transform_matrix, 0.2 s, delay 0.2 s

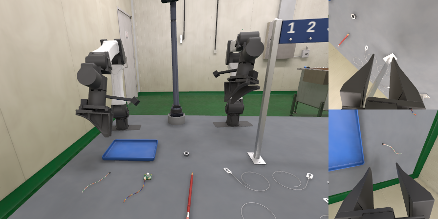R 382 -260 122, 40 -7 -92, 91 17 38, 50. L 236 201 185, 32 -24 -92, -41 84 -36, 36. Camera 900 -64 369, -95 0 -31, 1 100 -3
right matrix: -0.131 0.908 0.397 0.382 0.983 0.171 -0.067 -0.260 -0.129 0.382 -0.915 0.122; gripper: 0.050
left matrix: -0.857 -0.406 0.316 0.236 -0.487 0.839 -0.244 0.201 -0.166 -0.363 -0.917 0.185; gripper: 0.036

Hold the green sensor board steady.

right matrix: -0.360 0.832 0.421 0.388 0.899 0.430 -0.080 -0.245 -0.247 0.350 -0.903 0.121; gripper: 0.043
left matrix: -0.850 -0.489 0.195 0.231 -0.526 0.778 -0.344 0.144 0.016 -0.395 -0.919 0.185; gripper: 0.024
